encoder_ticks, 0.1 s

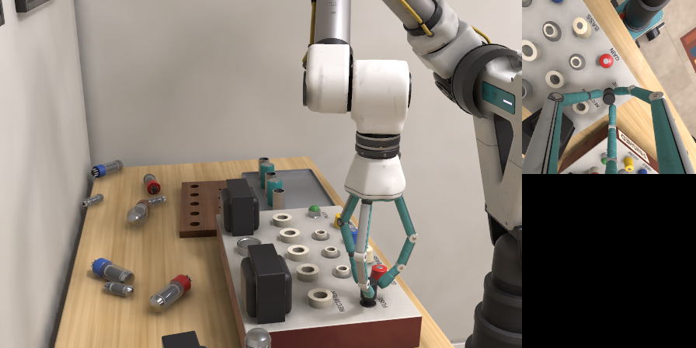R joints 142 -10 -124 99 -40 53 141, 354 192 101, 0 0 -100, -44 90 0, 29, tips 0 -21 198, 20 5 199, -13 16 199. Torso joints 267. Base. Camera 599 983 570, -10 -93 -34, -99 11 -1
3663,1931,636,3179,1595,2648,3649,29,0,-21,198,20,5,199,-13,16,199,267,0,0,2048

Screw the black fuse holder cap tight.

3663,1932,635,3180,1594,2647,3649,42,0,-27,199,24,13,200,-22,14,200,267,0,0,2048
